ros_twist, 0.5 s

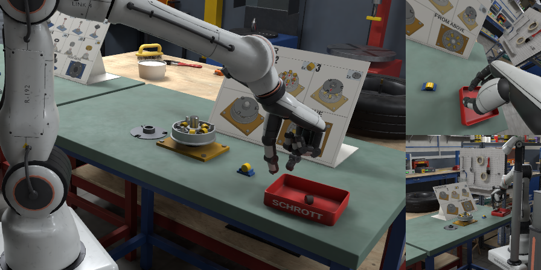R 567 -167 933, 0 -1 -100, 99 -14 0, 8, tips 31 42 177, 30 86 178, 8 57 91, -14 57 93, -30 55 85. Base. Camera -172 -873 1376, 54 76 -36, 83 -56 6

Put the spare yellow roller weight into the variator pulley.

twist: {linear: {x: -0.026, y: 0.169, z: -0.010}, angular: {x: 0.00, y: -0.01, z: 0.68}}
gripper: {position: 0.008}
thumb: {thumb_x: 0.000, thumb_y: 0.000, thumb_z: 0.000}
index: {index_x: 0.000, index_y: 0.000, index_z: 0.000}
middle: {middle_x: 0.000, middle_y: 0.000, middle_z: 0.000}
ring: {ring_x: 0.000, ring_y: 0.000, ring_z: 0.000}
little: {little_x: 0.000, little_y: 0.000, little_z: 0.000}
cmd_vel: {linear: {x: 0.000, y: 0.000}, angular: {z: 0.000}}
